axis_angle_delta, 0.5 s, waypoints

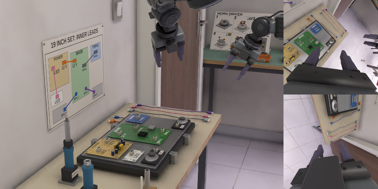R 288 -279 231, 47 -11 -87, 87 -7 48, 54. L 478 -14 328, 8 -59 -81, -86 -45 25, 65. Base. Camera 169 1344 645, 27 -91 -30, -96 -28 0

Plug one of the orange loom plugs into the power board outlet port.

right position: 13.4 4.0 1.0; rotation: 0.59 -0.17 -0.79 33.2; gripper: 3.6
left position: 1.5 0.6 -1.0; rotation: -0.42 -0.79 0.44 23.6; gripper: 5.4
base: 0.0 0.0 0.0
